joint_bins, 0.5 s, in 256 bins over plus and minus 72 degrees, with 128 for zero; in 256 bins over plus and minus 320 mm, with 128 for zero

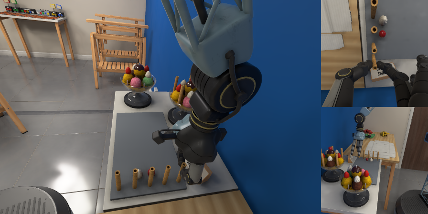R joints 33 49 14 96 -13 36 -84, 714 -260 94, 2 5 -100, 34 94 5, 7, tips 0 -17 176, 30 116 164, 0 14 178, -30 116 164. Torso joints 561. Camera 508 -415 462, 44 68 -59, 88 -46 12

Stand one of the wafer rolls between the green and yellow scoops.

125 119 129 129 131 135 129 0 128 128 128 128 123 131 128 128 128 128 123 131 128
